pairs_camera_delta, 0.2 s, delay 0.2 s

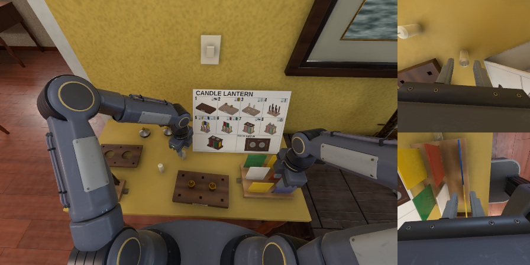R 280 166 602, 0 63 78, -5 78 -63, 22. L -70 81 777, 0 62 78, 52 -67 53, 37. Base. Camera 1528, 0 -62 -78

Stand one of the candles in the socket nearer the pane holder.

R: position x=+0 y=+0 z=+0 | L: position x=+0 y=+21 z=+28 rotation rx=-0.3 ry=-7.6 rz=-9.3 | base forward=+0 left=+0 turn_left=+0.0
